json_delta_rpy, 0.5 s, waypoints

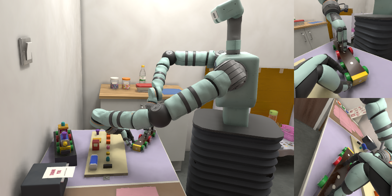R 391 112 38, 0 0 -100, 12 99 0, 57, tips 13 -11 103, 13 82 105, 6 36 62. L 437 237 18, -63 14 -77, 9 99 10, 10, tips 12 -23 104, 13 -53 105, 6 -37 54. Base. Camera 145 1145 517, 24 -93 -27, -96 -26 5

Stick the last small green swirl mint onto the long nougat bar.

{"right": {"position": {"x": 0.3, "y": -2.3, "z": -6.3}, "rotation": {"roll": -1.6, "pitch": 0.0, "yaw": -0.3}, "grip": 0.67, "thumb": {"thumb_x": 0.0, "thumb_y": -0.2, "thumb_z": 0.3}, "index": {"index_x": -0.6, "index_y": -7.9, "index_z": 1.1}, "middle": {"middle_x": 0.0, "middle_y": 0.8, "middle_z": -0.7}}, "left": {"position": {"x": 2.3, "y": 0.2, "z": -0.9}, "rotation": {"roll": 0.0, "pitch": 0.1, "yaw": 0.1}, "grip": 0.15, "thumb": {"thumb_x": 0.0, "thumb_y": 1.0, "thumb_z": 0.0}, "index": {"index_x": -0.2, "index_y": -1.8, "index_z": 0.0}, "middle": {"middle_x": 0.0, "middle_y": 0.0, "middle_z": -0.1}}, "base": {"forward": 0.1, "left": -0.1, "turn_left": 0.0}}
